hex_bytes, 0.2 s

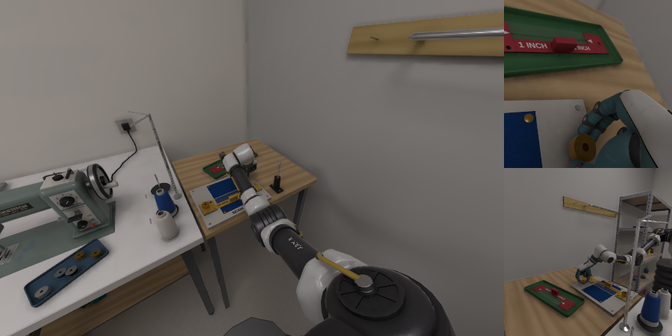R -32 544 700, 0 100 0, 12 0 99, 26, tips 15 25 124, 24 67 125, 7 67 125, -10 40 65, -21 39 59. Base. Head -38 35. Camera 566, 0 58 82, 100 0 0

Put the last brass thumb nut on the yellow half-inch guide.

7FE7FD7C4800800800E4280782B7F17FB7D57F57F37D47EE8008007EF8067FA7F3800800800800800
